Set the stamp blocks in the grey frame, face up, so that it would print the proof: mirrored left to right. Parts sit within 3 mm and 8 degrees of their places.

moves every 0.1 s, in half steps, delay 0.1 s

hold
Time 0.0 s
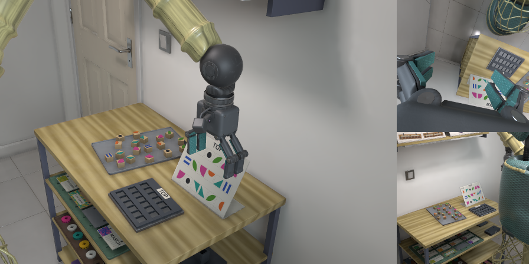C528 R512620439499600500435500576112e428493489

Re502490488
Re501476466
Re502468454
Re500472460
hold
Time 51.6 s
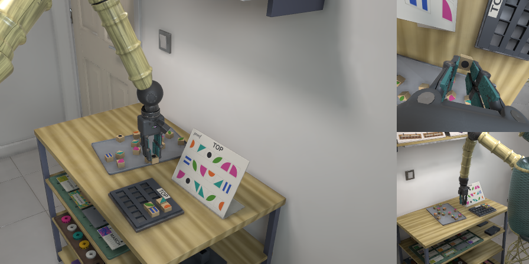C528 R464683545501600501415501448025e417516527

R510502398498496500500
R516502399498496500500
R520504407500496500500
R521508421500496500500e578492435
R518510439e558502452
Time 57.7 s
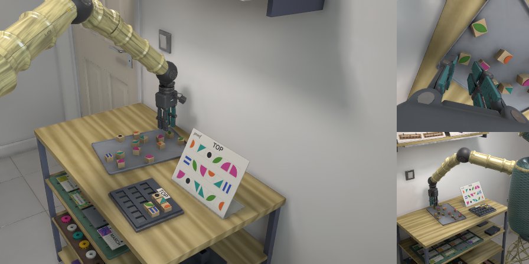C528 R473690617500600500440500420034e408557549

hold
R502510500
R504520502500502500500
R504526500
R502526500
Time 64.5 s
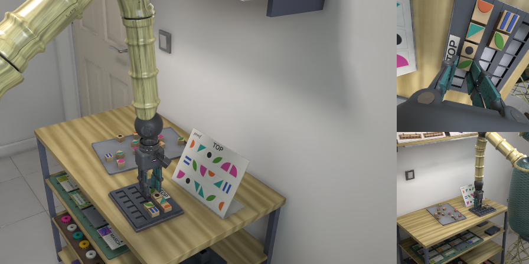C528 R467694513500600500418500443030e451517506

R496464512500498500500
R493464532500496500500
R490472554500494500504e429486541
R485484579498490500500e424502555
R484496595498488500500e420516565
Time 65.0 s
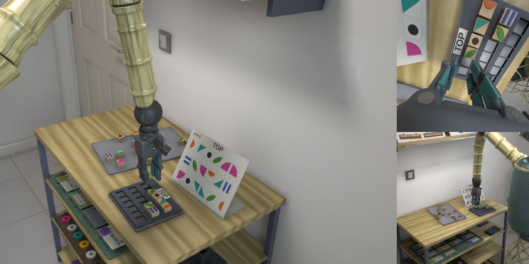C528 R466686520500600500419500441030e439511511

R484500601500488500500
R482500603502488500500
R482498603502488500500
R482502601500488500500e438530544
R483504591500490500500e453530536
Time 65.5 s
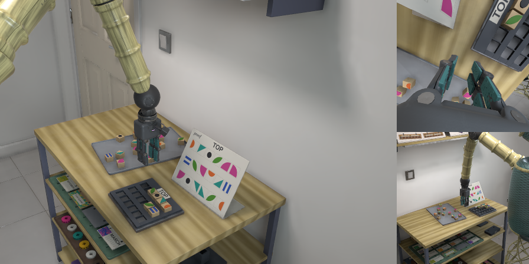C528 R461685547500600500427500432034e417517528

R487508579502490500500
R490510558502492500500
R493514538502496500500
R497512524502498500500
R498512510
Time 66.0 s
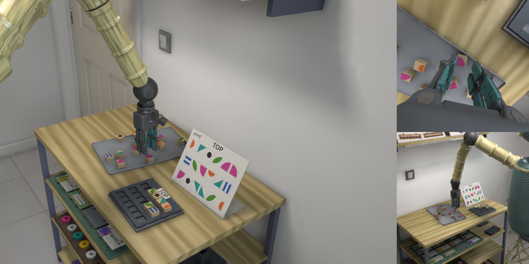C528 R458688566500600500432500426034e407525536

R500508502
R500504500
R500502500
hold
hold
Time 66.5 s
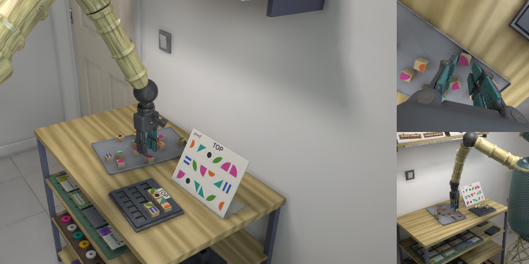C528 R458690568500600500433500426034e407527537

hold
R498508500500498498500
R498518500
R498526500
R498526500
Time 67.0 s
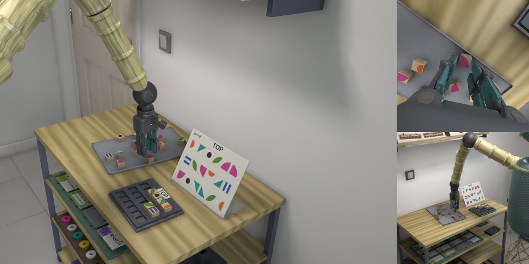C528 R458693568501600500433500426034e408529538

R498522498e516514503
R500514500
R500506500
hold
R498500500500500500481
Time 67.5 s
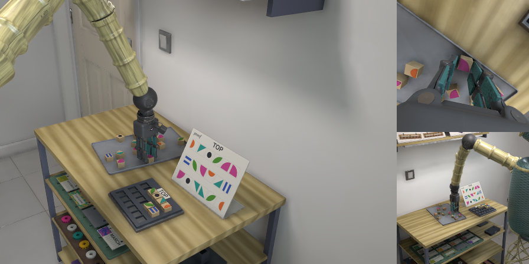C528 R458697568501600500433500426034e410532539

hold
hold
hold
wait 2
R498490500
R498478500
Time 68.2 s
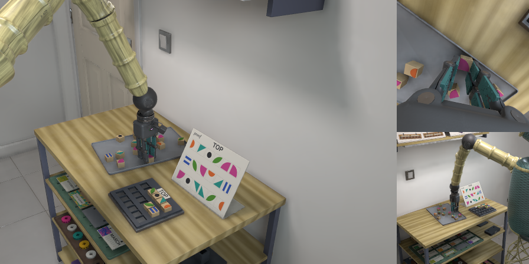C528 R458697568501600500433500426025e410532539

R500464498
R500456494
R501454476500502500500
R504456456500504500500e507452470
R505468430500508502500e529452461
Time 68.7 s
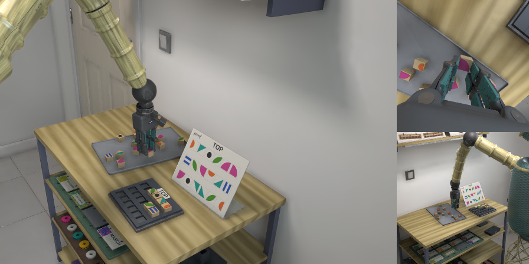C528 R457688566501600500433501426025e407525536

R509482408500510502500e542456456
R508492396498510500500e554462454
R508498392498510500500
R506500390498510500500
R508500390500512500500
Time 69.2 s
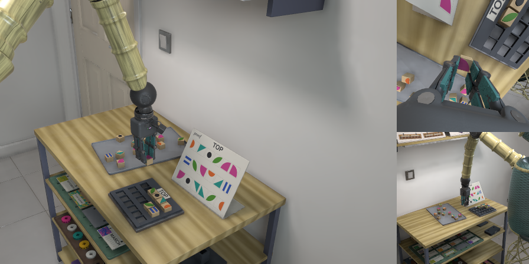C528 R459683541500600500427500432025e420513523

R508500392500512500500
R508502394498510500500
R506506402498510500500
R505508418498508500500
R504510436498506500500
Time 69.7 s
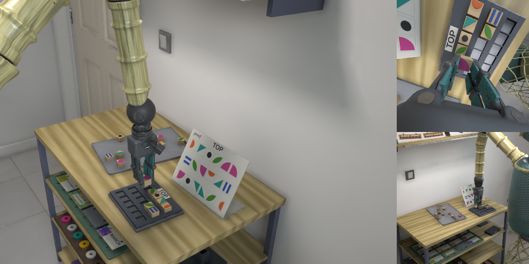C528 R461684512500600501420501440025e443507504

R504512456
R501512476500502500500
R500512490500502500500
R500508496
R500504500
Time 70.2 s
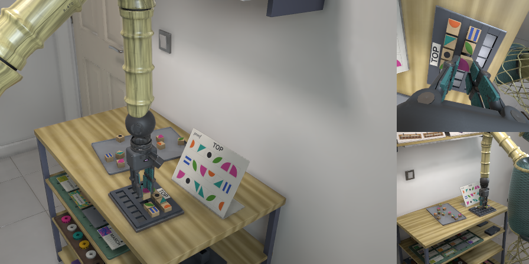C528 R462687501500600500418500443025e455509494

hold
R498500500
hold
hold
hold
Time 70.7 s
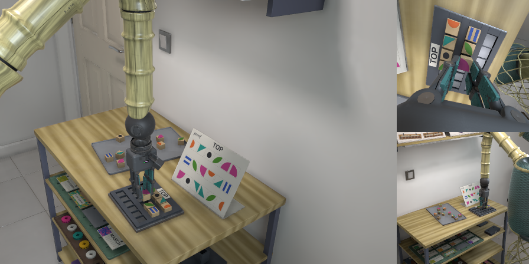C528 R462688501500600500418500443025e456510494

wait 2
R500508500
R500514502500502500500
R500518502
R498518500
R498518498
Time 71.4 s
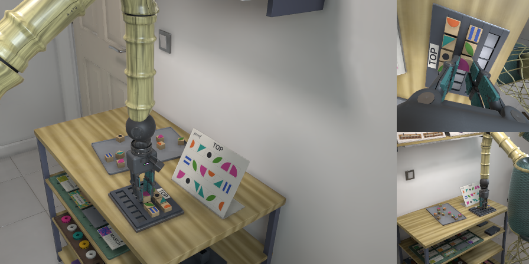C528 R462690501500600500417500443025e458512495

R498516500
R500514500
R500512500
Re502508506
R500502500
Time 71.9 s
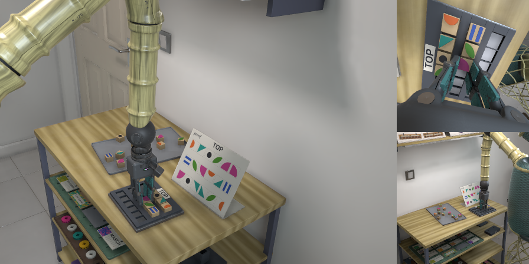C528 R462695501500600500418500443025e463517494

hold
hold
R500500500500500500510
R500498500500500500505
hold
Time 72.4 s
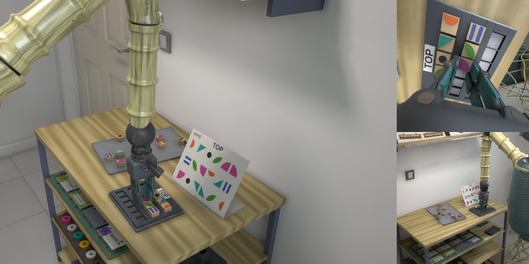C528 R462695501500600500418500443025e462517495

R498496500
R498490500
R498482500
R498472504500498500500
R496464512500496500500
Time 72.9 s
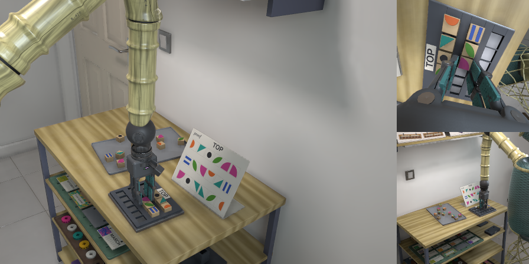C528 R462693501500600500418500443030e461515495

R489466532500488500500
R486474555500480498504
R481486579498472498500
R478496593498468500500
R478500599500466500500
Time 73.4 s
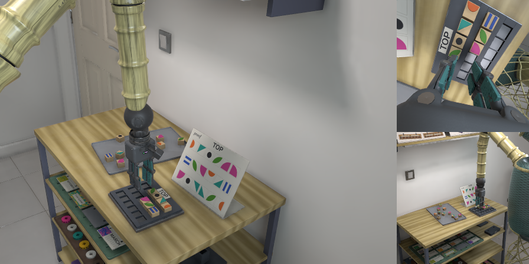C528 R460685513501600500427500432034e444509505

R478498599502464500500
R478498601500464500500
R478498601500464500500
R474500603500464500500
R478500601502464500500e426526547
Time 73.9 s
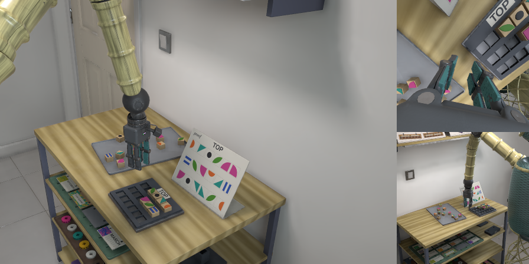C528 R454685540501600499454500411034e421513524

R480500601502464500500e432528543
R478500601500464500500e447528534
R476498601500464500500e457528530
R476500599502464500500
R478498601502466500500
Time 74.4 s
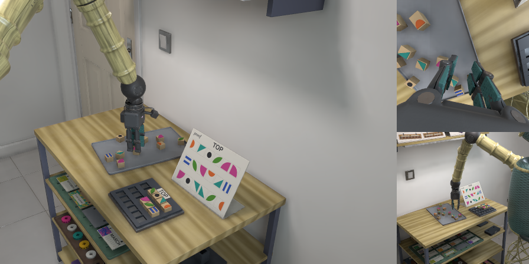C528 R447686568500600499487499401034e403521535

R478500599502466500500
R478500599502464500500e483534521
R478502597500466500500e491536520
R479504589500468500500e493538520
R483508575502472500500
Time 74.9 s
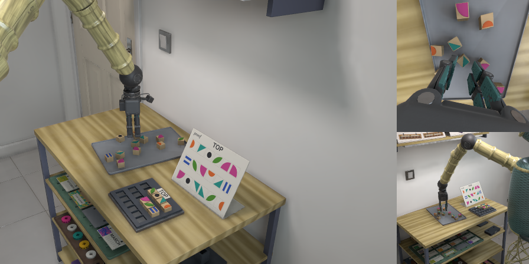C528 R441686596500600499521499402034e395531542

R488510558502480500500
R492512540502486500500e489530514
R495512522502492500500e486524513
R496512510502496500500e488518508
R500508504
